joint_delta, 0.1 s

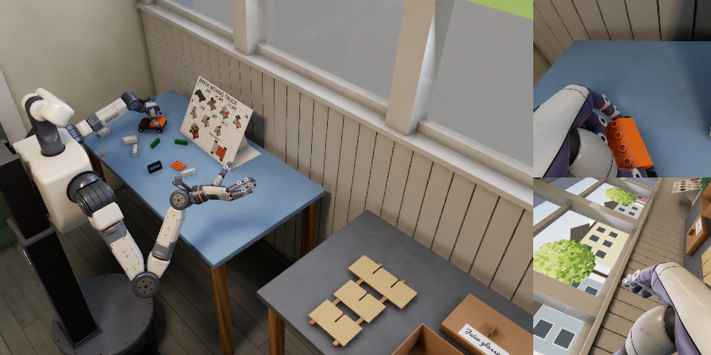R joints 1 28 22 137 -26 -52 141, 478 -472 367, 93 -1 36, -2 -100 1, 96, tips 15 -12 123, 21 106 124, 4 106 125, -13 107 122, -28 104 102. L joints 38 43 -21 79 32 -67 56, 681 432 47, 23 -26 -94, -76 -65 0, 38, tips 16 -11 124, 16 -83 125, 7 -45 63, -10 -43 56, -22 -41 51. Torso joints 578. Base. Camera -289 -1476 1410, 51 57 -65, 74 -67 -2

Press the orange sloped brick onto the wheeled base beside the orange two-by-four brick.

R506501494498498497498500 L497494495485496507498485t501463491i503536491m500500500r500500500l501501501 B500500500
